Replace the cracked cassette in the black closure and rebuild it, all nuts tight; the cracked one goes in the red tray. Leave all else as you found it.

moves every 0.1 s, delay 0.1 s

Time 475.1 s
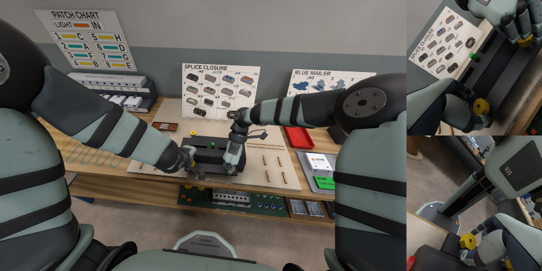C550 R527623313500600500453500412021t512517604i512563606m506537556r491534550e563532286 L487623317500600499469499405021t512484604i513438606m506464557r492465550e446515279 E506549

R500499498500545500500m499499504r500500503 L499499500501546501500
R501499498500548500500m500500502r500500502 L500499500500549501500
R501499498500550500500m500500502 L500499500500551500500r500500501
R501499499500551500500 L500500500500553500500
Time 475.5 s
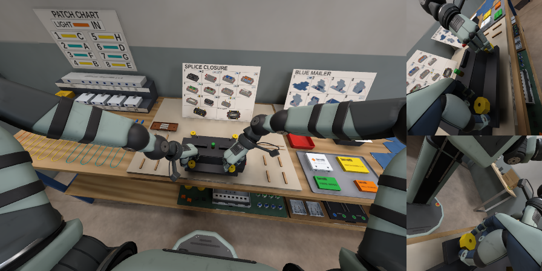C550 R527623313500600500409500459021t512516604i512563606m505536561r491534555e583533280 L487623317500600499417499444021t512484604i513437606m505464562r492466555e421525283 E506549

R500499499501551500500 L500500500501552500500
R500499499501551500500 L501500499501552500500m500500501
R501499499500551500500e503491488 L501500498500552500500
R501498499500551500500 L501500498500552501500
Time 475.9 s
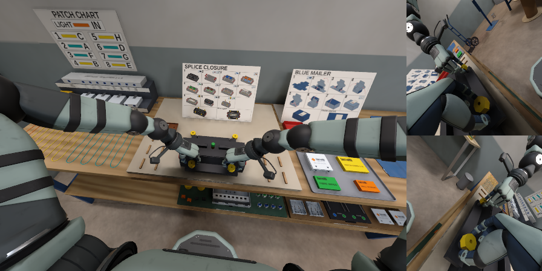C550 R527623313500600500408500540021t512516604i512563606m505536562r491534555e593530270 L487623317500600500403500525021t512484604i513437606m505464562r492466555e423531291 E506549

R500498499501549500500 L501500498500550501500
R499499499501547499500 L500500498500547500500
R499499499500545500500 L499500498500545500500
R499498499500544500500 L499500498500544501500
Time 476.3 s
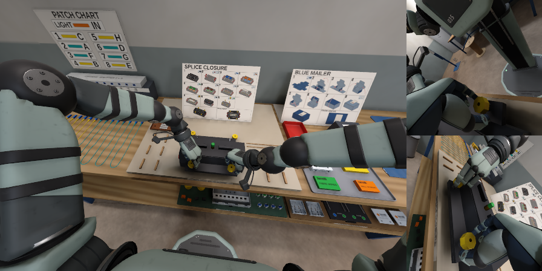C550 R527623312500600500448501586021t512516604i512563606m505536562r491534555e582523269 L487623317500600500436500577021t512484604i513437606m505464562r492466555e436531295 E506549

R499498499501543500500e426483499 L500500497500543501500
R499498499501540500500 L501499498500539500500
R499499499501534500500 L501499498500533500500
R500499499501521500500 L500500499500520501500
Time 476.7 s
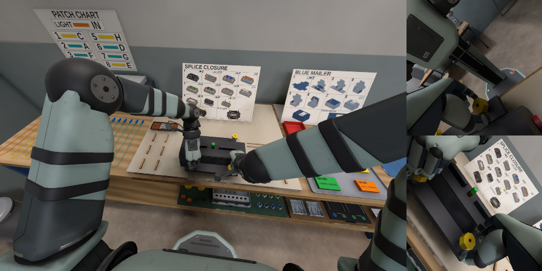C550 R527623312500600500506500600021t512516604i512563606m505536562r491534555e554515269 L487623317500600500492500600021t512484604i513437606m505464562r492466555e457531295 E506549

R500500499 L500500499
hold
hold
Rt500502500i500497500 Lt500498500i500503500
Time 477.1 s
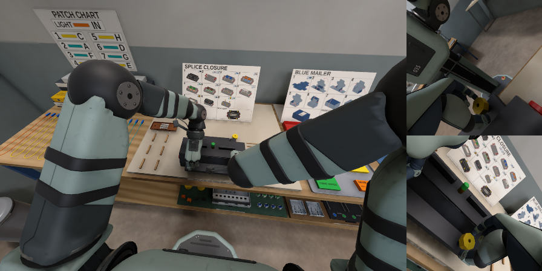C550 R527623312500600500525500597021t512516604i512563606m505536562r491534555e545515268 L487623317500600500510500600021t512484604i513437606m505464562r492466555e463531294 E506549

Rt500505500i500494500 Lt500495500i500507500
Ri500494500 Lt500495500
R499499499t500504500i500493500 Lt500495500i500507499
R499499499500499500500t500504500i500498499 L500499499500499500500t500496500i500502499
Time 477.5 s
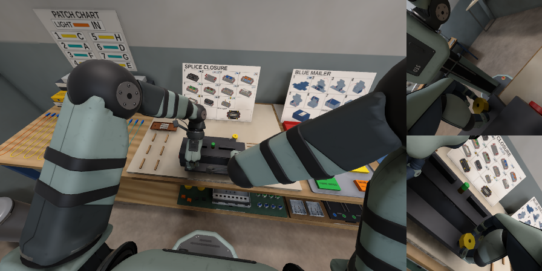C550 R527623312500600500524500597015t513521604i512559606m505536562r491534555e545515268 L487623317500600500510500600015t513480605i513442606m505464562r492466555e463531294 E506549

R499500499500498500500t501500500i501496499 L500499499500498500500t500497499i500507498
R500500499500497501500t501505499i502491498m500500499 L500499499500497499500t500492498i501512497m500500498r500500499
R500499499500494501500t501510497i502486496m500500497r500500498 L500499499500494499500t501487496i502517495m500500497r500500497
R500500499499480500500t501514496i502483495 L500499500500480500500t501486496
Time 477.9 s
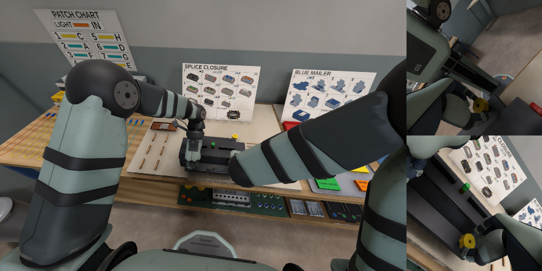C550 R527623313500600500522500598014t513521605i513558606m505536562r491534555e546515268 L487623317500600500507500600013t512479604i512443605m505464562r492466555e462531294 E506549

R500500499499465500500m500500497r500500498 L500499500500465500500m500500497
R500500499500458500500m500500497r500500498 L499499500500457500500r500500498e447504507
R500500499501457500500r500500498 L499499501500456500500m500500497r500500498
R500500499500456500500m500500497r500500498 L499498501501456500500r500500498
